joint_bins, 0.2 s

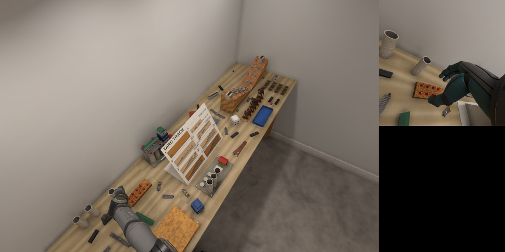R joints 8 21 3 101 -40 25 55, 579 -72 163, 7 -2 -100, 88 -47 7, 49, tips 13 8 104, 18 70 105, 3 71 105. Torso joints 573. Base. Camera 51 -41 1091, 44 -48 -76, -80 -60 -8

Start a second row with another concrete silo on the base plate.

129 128 128 128 129 128 127 157 128 128 128 128 128 128 128 128 128 128 128 144 128
